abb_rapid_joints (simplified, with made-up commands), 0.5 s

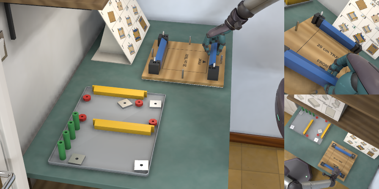R joints 82 60 20 74 30 41 -92, 369 -503 862, 1 5 -100, 100 -3 1, 21, tips 14 29 124, 24 64 126, 7 65 125, -10 43 56, -22 42 51. Torso joints 702. Base. Camera 391 1155 1755, 15 -81 -57, -98 -18 0
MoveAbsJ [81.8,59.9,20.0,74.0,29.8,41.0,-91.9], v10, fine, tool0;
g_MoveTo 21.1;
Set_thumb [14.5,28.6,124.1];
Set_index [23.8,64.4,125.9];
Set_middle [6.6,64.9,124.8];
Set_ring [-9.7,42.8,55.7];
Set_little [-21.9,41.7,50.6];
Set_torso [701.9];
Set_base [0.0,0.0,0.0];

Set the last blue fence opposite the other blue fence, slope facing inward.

MoveAbsJ [81.9,61.5,20.2,73.5,29.8,40.1,-92.8], v30, fine, tool0;
g_MoveTo 6.6;
Set_thumb [15.4,35.4,122.1];
Set_index [23.8,60.2,124.8];
Set_middle [6.6,61.8,123.7];
Set_ring [-9.8,43.0,55.7];
Set_little [-21.2,40.9,51.3];
Set_base [0.0,0.1,0.0];
